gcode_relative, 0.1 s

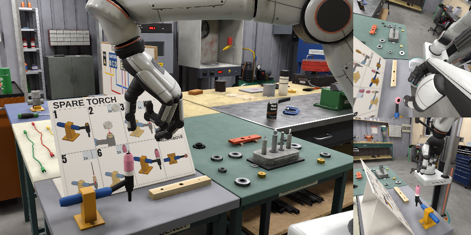R 372 476 233, 28 19 -94, -30 -91 -27, 47, tips 21 32 177, 34 101 178, 9 100 177, -14 57 94, -30 55 85. Base. Camera -367 674 459, 91 -34 -25, -35 -94 1

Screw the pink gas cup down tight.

M2
